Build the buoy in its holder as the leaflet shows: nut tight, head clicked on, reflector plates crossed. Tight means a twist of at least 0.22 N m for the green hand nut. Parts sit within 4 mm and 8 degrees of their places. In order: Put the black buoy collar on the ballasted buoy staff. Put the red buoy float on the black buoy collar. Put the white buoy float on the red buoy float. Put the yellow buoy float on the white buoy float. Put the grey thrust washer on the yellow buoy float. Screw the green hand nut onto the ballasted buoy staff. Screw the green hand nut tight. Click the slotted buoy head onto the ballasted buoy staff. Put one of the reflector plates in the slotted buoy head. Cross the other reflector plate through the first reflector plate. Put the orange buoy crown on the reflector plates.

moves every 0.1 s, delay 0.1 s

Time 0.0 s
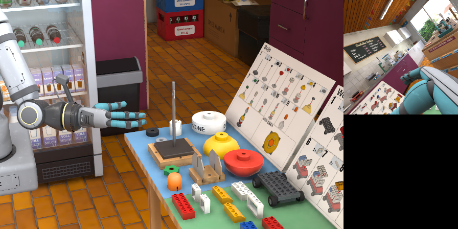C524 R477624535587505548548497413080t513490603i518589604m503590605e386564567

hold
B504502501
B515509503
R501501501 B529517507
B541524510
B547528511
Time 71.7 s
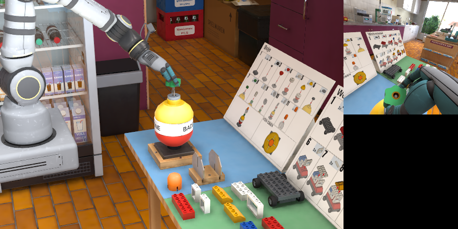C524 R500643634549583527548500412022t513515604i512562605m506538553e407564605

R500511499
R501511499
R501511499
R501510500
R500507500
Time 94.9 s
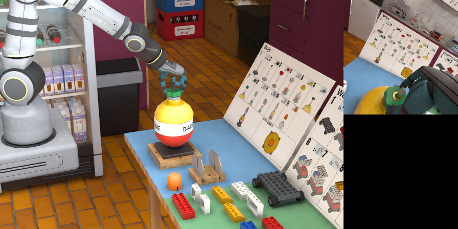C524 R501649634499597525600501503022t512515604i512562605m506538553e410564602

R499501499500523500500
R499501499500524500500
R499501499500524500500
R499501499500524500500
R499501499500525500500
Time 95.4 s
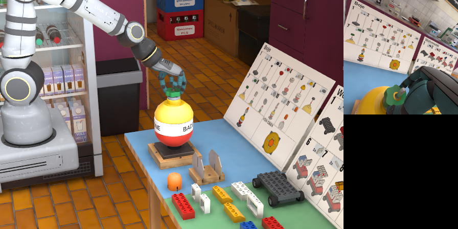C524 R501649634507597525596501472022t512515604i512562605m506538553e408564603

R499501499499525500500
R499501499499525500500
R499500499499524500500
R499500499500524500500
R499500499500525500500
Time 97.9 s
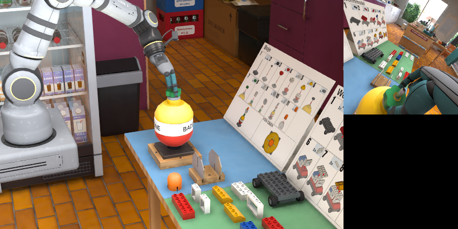C524 R500649634525597506523500403022t510515604i514562605m506538553e426570611

Rt509524494i502477493
Rt504510499i500490498
Rt500499500i500501500
Rt500499500i500501500
Rt500498500i500501500
R500501500500500500500t501498500i500502500
Rt501496500i500504500
Rt502492500i500510500m500499504
Rt502493500i499509500m500500505
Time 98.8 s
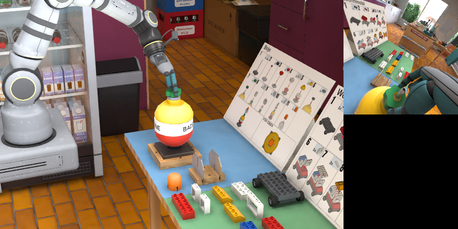C524 R500649634525597506523500403029t510510604i514567606m506538553e426570611

Rt502495500i499505499m500500505
Rt502498500m500500505
Rm500500504
Rt501500500m500499504
hold
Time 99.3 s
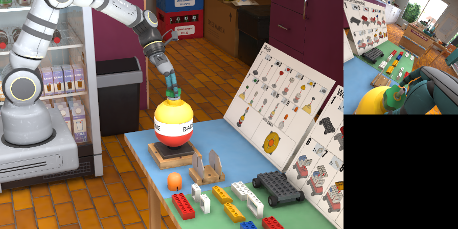C524 R500649634525597506523500403038t512504604i513573605m506537560e426570611

hold
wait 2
R500500499500495500500
R500500499500484500500
R500500498500474500500
R500501498500467500500
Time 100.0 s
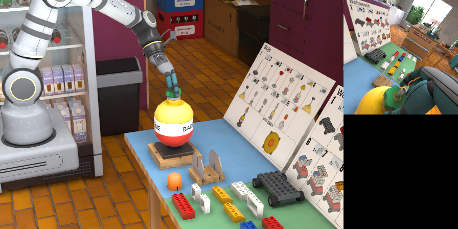C524 R500649634524597509535500406037t512505604i513573605m506536562e423569610

R501500498500464500500
R501500499500463500500
R501500499500463500500
R501500499500464500500
R501501499500464500500
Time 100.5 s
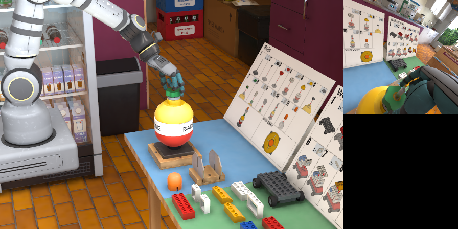C524 R500649634516597519575500434037t512505604i513573605m506536562e413565605

R501501499500464500500
R501500498501464500500
R501500499501466500500
R502499499501469499500
R503499499500478498500
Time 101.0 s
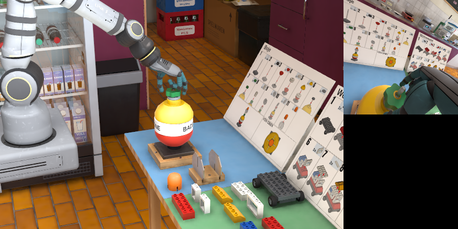C524 R500649634506597525596502472037t512505604i513573605m506536562e408564603

hold
hold
R500501500500498500500
R500501500
hold
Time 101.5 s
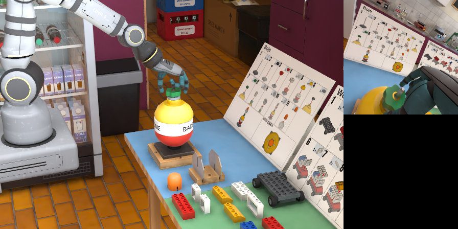C524 R501649633504597526599500487037t512505604i513573605m506536562e408564603

hold
hold
Rt500505500i500493500
hold
Rt500505500
Rt500504500i500495500
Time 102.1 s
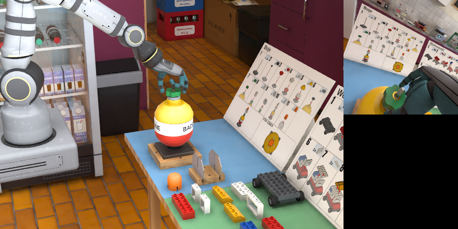C524 R501649633503597526599500487032t513508604i513568605m506536562e408564603

Rt500504500i500495500
Rt500504500
Rt500504500i500501500
Rt500504500
Ri500496500
Rt501513498i502485498m500500498
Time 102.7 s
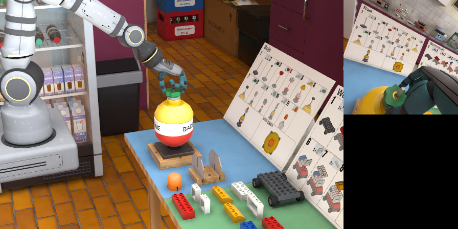C524 R501649633503597526599500487023t513514604i513563605m506536562e408564603

Rt502523495i503476494m500500497
Rt502527493i503474492
Rt502528492i503474492m500500497
Rm500500497
Ri504473492
Rm500500497
hold
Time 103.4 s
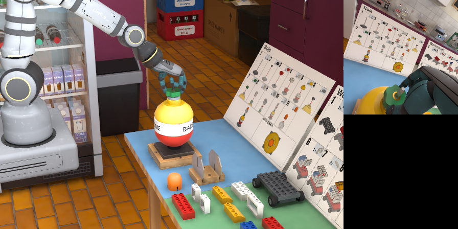C524 R501649634503597526599500487021t512515604i512562605m506537556e408564603

hold
R499501499500507501500i505473491m500500498
R499501499500515501500
R499501500500521500500
R499501500499523500500m500501499
R500501500499524499500
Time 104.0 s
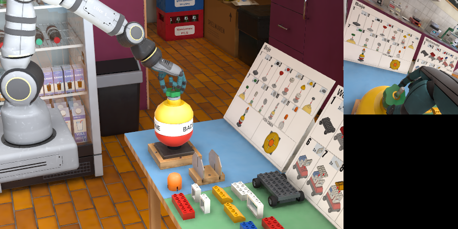C524 R500649633506597525596501473020t510516604i516563606m506537554e408564603

R500501500500524499500t507526492
R500500499500525499500
R500501499500525499500t511526492
R499501499500525500500t513526493
R499501499499524500500
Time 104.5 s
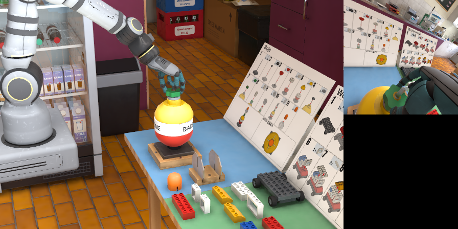C524 R500649634514597522583500444020t505517603i518562606m506538553e411565605

R499501499499520500500t516526492
R499501499499516500500
R500501499500512499500
R500500499500510500500t517527492i498472490
R500501499500510500500t518527492
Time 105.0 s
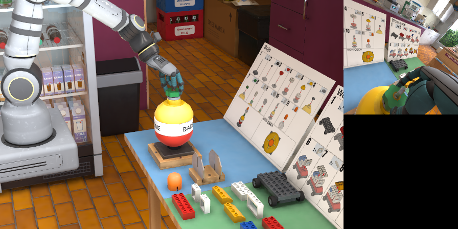C524 R500649634519597518568500427020t506517603i518562606m506538553e414566606

R500501499500510500500t519527492
R500500500500500500500t519528491i502474491
hold
hold
hold
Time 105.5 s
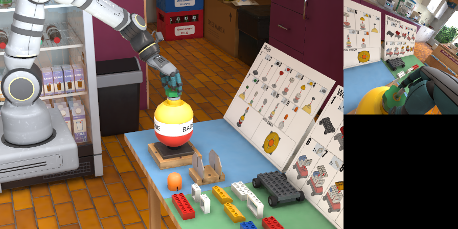C524 R500649633519597517567500425022t508515604i513562605m506538553e414566606

hold
Rt515528492i503475492
Rt509513498i501488498
Rt500499500i500501500
hold
Rt500498500i499501500
Rt501498500i499501500
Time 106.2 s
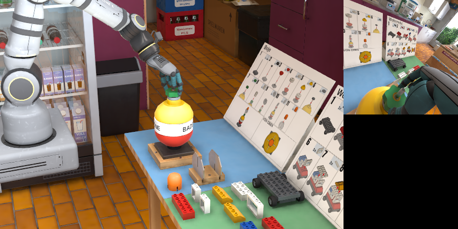C524 R500649633519597518567500425025t507513604i513565606m506538553e414566606

Rt501497500i500503500
R500501499t503492500i500509500m500499504
Rt503492500i500511499m500500505
Rt503494500i500506499m500500505
Ri500501500m500500505
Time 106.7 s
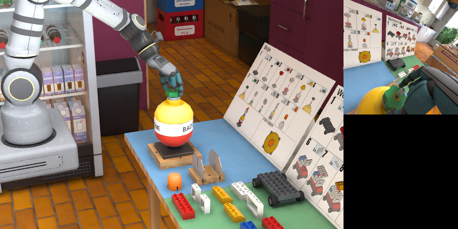C524 R500649633519597517566500425037t510506604i512574605m506537557e415566606

R500497499t502498500i500501500m500500504
R498491498m500499504
R498481498
R499470499
R510469509502499498500
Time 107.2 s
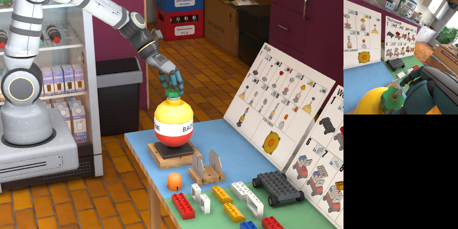C524 R500645633519597517566500425040t512503604i512576605m506536562e412565605

R526478523504498497500
R541490537505498495500
R550499545506498494500
R550506548506498493500
R547514551508497492500
